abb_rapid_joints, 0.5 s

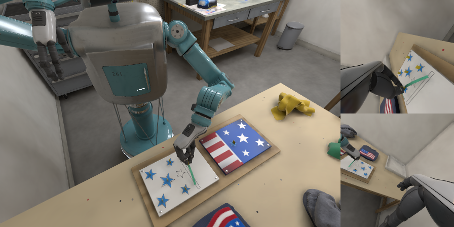R joints 144 40 -73 128 105 -104 91, 359 -130 354, 0 0 -100, 100 0 0, 96, tips 15 -12 123, 21 106 124, 4 106 125. L joints 48 41 -24 111 57 -71 -33, 584 213 89, 43 8 -90, -44 89 -12, 0, tips 15 -40 124, 17 -51 124, 7 -45 62. Torso joints 208. Camera 826 137 615, -66 6 -75, 12 99 -2
T_ROB_R: MoveAbsJ [143.8,40.2,-72.5,128.5,105.5,-103.6,90.6], vmax, fine, tool0;
T_ROB_R: g_MoveTo 96.0;
T_ROB_R: Set_thumb [15.0,-12.0,123.1];
T_ROB_R: Set_index [21.2,105.7,124.2];
T_ROB_R: Set_middle [4.0,106.3,125.3];
T_ROB_L: MoveAbsJ [48.3,40.6,-24.5,110.8,57.4,-71.0,-33.2], vmax, fine, tool0;
T_ROB_L: g_MoveTo 0.0;
T_ROB_L: Set_thumb [15.1,-40.4,124.0];
T_ROB_L: Set_index [17.5,-51.4,124.3];
T_ROB_L: Set_middle [6.6,-44.9,62.3];
Set_torso [208.4];

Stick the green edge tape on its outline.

T_ROB_L: MoveAbsJ [46.2,39.5,-25.7,112.1,50.1,-70.7,-27.6], vmax, fine, tool0;
T_ROB_L: Set_thumb [16.7,-49.9,120.9];
T_ROB_L: Set_index [18.8,-43.1,120.4];
T_ROB_L: Set_middle [6.6,-44.9,62.1];
